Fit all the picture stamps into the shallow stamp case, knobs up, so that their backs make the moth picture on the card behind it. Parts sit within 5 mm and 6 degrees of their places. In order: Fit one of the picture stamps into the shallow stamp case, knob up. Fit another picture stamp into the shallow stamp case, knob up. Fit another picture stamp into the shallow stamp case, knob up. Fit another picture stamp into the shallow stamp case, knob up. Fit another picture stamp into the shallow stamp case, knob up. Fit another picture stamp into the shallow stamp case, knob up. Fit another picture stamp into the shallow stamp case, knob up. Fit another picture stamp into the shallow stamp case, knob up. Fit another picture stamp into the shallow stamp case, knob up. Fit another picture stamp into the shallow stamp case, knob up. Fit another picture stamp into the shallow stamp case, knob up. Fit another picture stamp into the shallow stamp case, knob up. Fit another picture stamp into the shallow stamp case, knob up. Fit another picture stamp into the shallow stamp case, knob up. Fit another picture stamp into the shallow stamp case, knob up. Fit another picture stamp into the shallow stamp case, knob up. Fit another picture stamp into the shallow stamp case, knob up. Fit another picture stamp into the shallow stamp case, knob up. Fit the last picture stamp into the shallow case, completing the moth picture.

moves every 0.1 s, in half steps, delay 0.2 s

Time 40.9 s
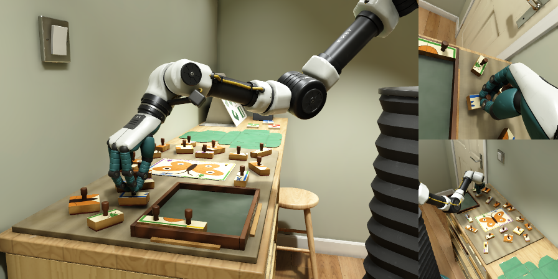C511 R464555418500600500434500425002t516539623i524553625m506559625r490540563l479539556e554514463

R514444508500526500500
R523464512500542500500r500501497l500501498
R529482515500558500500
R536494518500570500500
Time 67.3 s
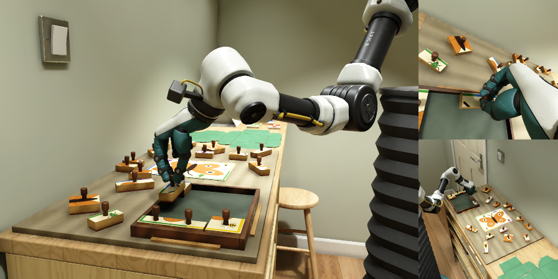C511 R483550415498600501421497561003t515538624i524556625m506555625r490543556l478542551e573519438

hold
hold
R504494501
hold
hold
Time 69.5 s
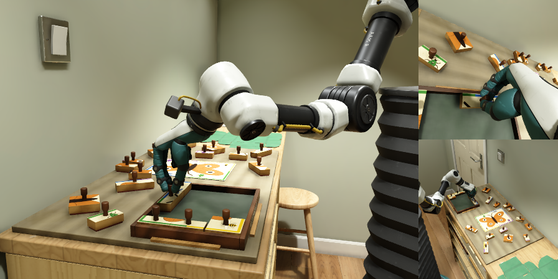C511 R482556416496600503423495564003t514537624i523556625m506555624r490543556l478542551e573519439

Rt500504499i500497499m500498499
Rt500499500i500499500m500499500
Rt500498500i500502500m500502500
Rt500496500i500504500m500505500
Rt500491500i500510500m500511500r500499502l500499501
Rt501490500i500510500m500512500r500496504l500499503
Rt501494500i500507500m500508501r500499505l500499503
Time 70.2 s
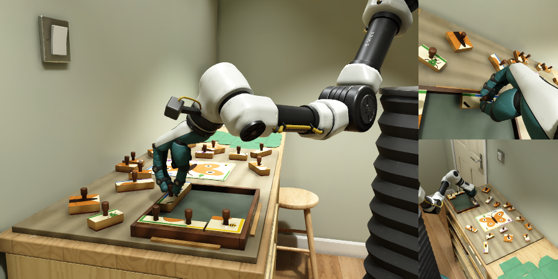C511 R482556416496600503423495564008t514535624i523558625m506557624r490543556l478542551e573519439

Rm500503501r500499503l501498506
R502490502r500501505l500500503
R502482500l500500503
R502472502l500500502
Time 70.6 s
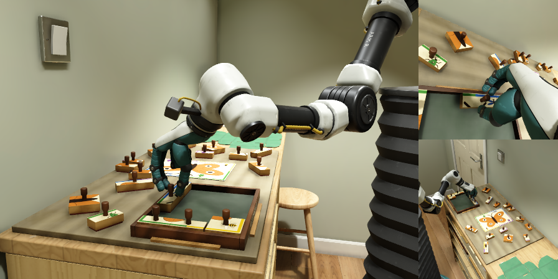C511 R482556416496600503423495564026t515526624i523567625m506568625r490541560l478540555e573519439

R500462502r500500502
R494462511500496500500
R480470524500488498500r500499501l501500501
R464484547500478498500r500499501
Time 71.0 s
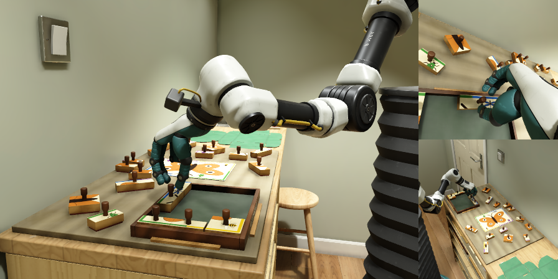C511 R482552417496600503423495564026t515526624i523567625m506568625r490541564l478540558e573519439

R444490569499468496500
R432496586499460496500
R427498591499456496500
R434504583497460496500
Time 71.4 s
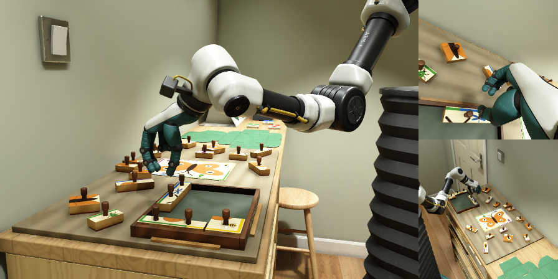C511 R475548425497600502415497553026t515526624i523567625m506568625r490540566l479539559e568519446

R449510566498470498500
R467512543498480498500
R486512521500488500500
R495504507
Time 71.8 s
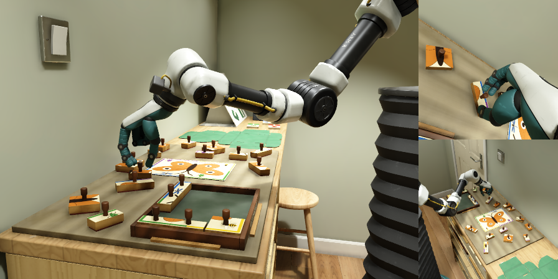C511 R462550441500600500404500529026t515526624i523567625m506568625r490540566l479539559e559518462

hold
hold
hold
R502508500t500504500i500496500m500495500
